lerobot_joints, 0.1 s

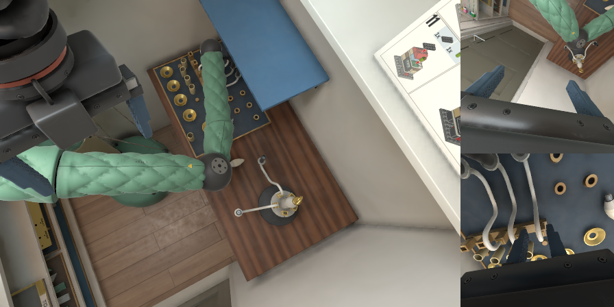R joints 67 6 -98 92 64 -80 -110, 624 225 147, 3 2 -100, 34 -94 0, 32. L joints 124 1 -72 91 126 -89 43, 463 -316 933, -6 -28 -96, 83 51 -20, 110. Torso joints 920. Base. Camera 601 -400 1215, 5 24 -97, 99 -11 2
{"right_j1.pos": 67.4, "right_j2.pos": 6.5, "right_j3.pos": -98.5, "right_j4.pos": 92.4, "right_j5.pos": 64.4, "right_j6.pos": -79.8, "right_j7.pos": -110.2, "right_grip.pos": 29, "left_j1.pos": 124.3, "left_j2.pos": 1.1, "left_j3.pos": -71.7, "left_j4.pos": 90.7, "left_j5.pos": 125.7, "left_j6.pos": -88.6, "left_j7.pos": 43.0, "left_grip.pos": 100, "t1.pos": 920.4, "forward.pos": 0.0, "left.pos": 0.0, "turn_left.pos": 0.0}

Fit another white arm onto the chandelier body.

{"right_j1.pos": 67.4, "right_j2.pos": 6.2, "right_j3.pos": -99.5, "right_j4.pos": 91.5, "right_j5.pos": 64.4, "right_j6.pos": -78.5, "right_j7.pos": -110.2, "right_grip.pos": 29, "left_j1.pos": 124.2, "left_j2.pos": 1.2, "left_j3.pos": -71.8, "left_j4.pos": 90.7, "left_j5.pos": 125.7, "left_j6.pos": -88.5, "left_j7.pos": 43.0, "left_grip.pos": 100, "t1.pos": 921.3, "forward.pos": 0.0, "left.pos": 0.0, "turn_left.pos": 0.0}
